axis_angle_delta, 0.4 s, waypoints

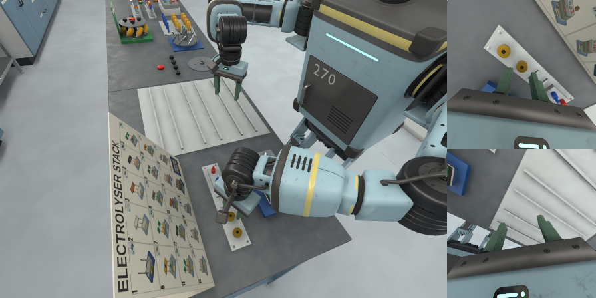R 381 -198 184, 1 1 -100, 60 -80 0, 65. L 541 142 52, 0 0 -100, 37 -93 0, 36. Base. Camera 713 333 619, -35 -54 -76, -88 48 6

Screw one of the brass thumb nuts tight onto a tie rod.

right position: 0.0 0.0 0.0
left position: 0.5 0.1 -2.5; rotation: 0.00 -0.03 -1.00 14.6
base: 0.0 0.0 0.0
